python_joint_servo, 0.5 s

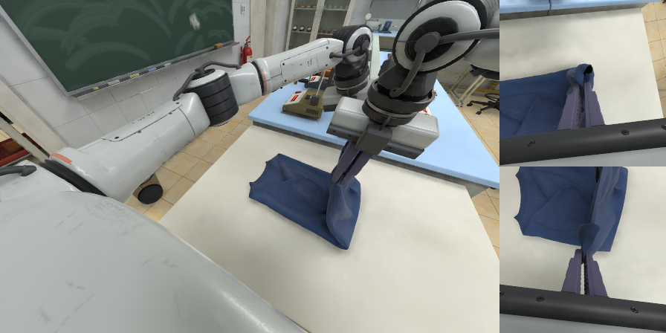R joints 120 12 -106 91 -66 79 72, 453 -1 1050, 11 2 -99, 3 -100 -2, 6. L joints 91 8 -74 49 -91 78 39, 656 -8 1031, 23 -39 -89, -6 -92 39, 7. Torso joints 364. Base. Head 32 46. Camera 139 44 1334, 59 37 -72, 53 -85 0
right.servo_j([2.102, 0.211, -1.846, 1.586, -1.150, 1.378, 1.256])
right.gripper.move(0.006)
left.servo_j([1.588, 0.136, -1.288, 0.851, -1.593, 1.355, 0.680])
left.gripper.move(0.007)
torso.move(0.364)
base.move(0.000, 0.000, 0.000)
head.move(0.558, 0.801)

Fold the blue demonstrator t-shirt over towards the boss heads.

right.servo_j([2.025, -0.034, -1.873, 1.388, -1.152, 1.400, 1.308])
right.gripper.move(0.007)
left.servo_j([1.505, 0.261, -1.241, 0.847, -1.509, 1.378, 0.529])
left.gripper.move(0.008)
